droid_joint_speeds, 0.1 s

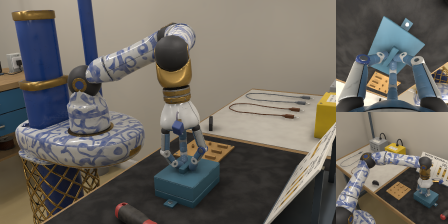R joints -29 67 -88 93 71 85 116, 548 -156 64, 9 0 -100, -100 -1 -9, 10, tips 0 -18 146, 7 7 143, -7 7 143. Torso joints 424. Base. Camera 900 -715 402, -55 78 -31, 83 56 -5

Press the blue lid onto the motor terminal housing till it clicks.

[0.00, 0.02, 0.03, 0.02, 0.02, -0.03, -0.01, 1.00, 0.000, 0.000, 0.000, 0.000, 0.000, 0.000, 0.000, 0.000, 0.000, -0.001, 0.000, 0.000, 0.00]
